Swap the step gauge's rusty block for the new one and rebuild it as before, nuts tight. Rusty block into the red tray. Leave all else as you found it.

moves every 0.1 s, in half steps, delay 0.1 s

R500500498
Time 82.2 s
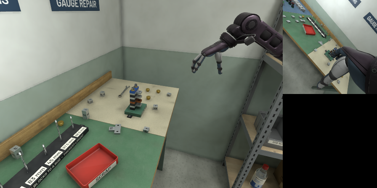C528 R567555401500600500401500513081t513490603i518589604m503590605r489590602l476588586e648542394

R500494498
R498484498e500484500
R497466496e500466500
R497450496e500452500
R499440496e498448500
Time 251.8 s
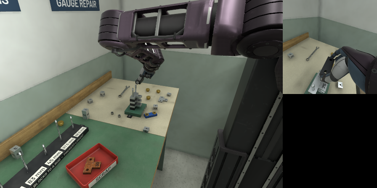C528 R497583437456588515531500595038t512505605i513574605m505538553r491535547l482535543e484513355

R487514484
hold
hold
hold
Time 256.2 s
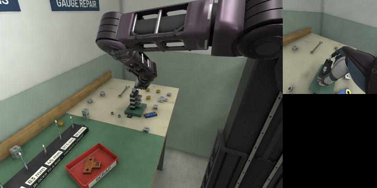C528 R497593434456588514531500595052t512495604i513583605m505537562r492534554l482533549e486516357

R580500507
R584520533
R582534553
R576540567
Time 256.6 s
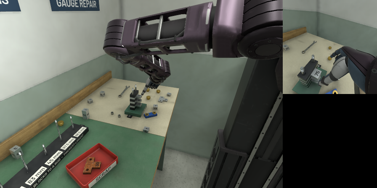C528 R510595437456588514531500595052t512495604i513583605m505537562r492534555l482533550e489521361

R574540571
R575542573
R574544571
R570550566
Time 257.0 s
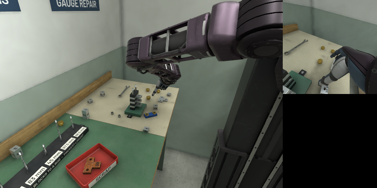C528 R525604452456589514530501595052t512495604i513583605m505537562r492534555l482533550e506535375

R563558561502502502500
R548558545
R529550526
R511534508502500500500
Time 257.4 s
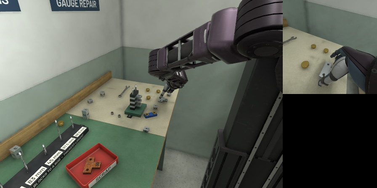C528 R535614462455588514531500595052t512495604i513583605m505537562r492534555l482533550e522544382

R504518499
R502506498
hold
hold
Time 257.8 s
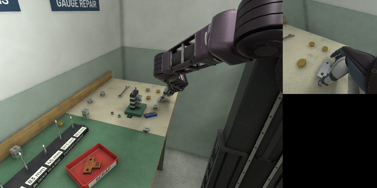C528 R536617462455588515531500595052t512495604i513583605m505537562r492534555l482533550e524546382

R502510500
R502524500500502500500
R502528500
R504522497
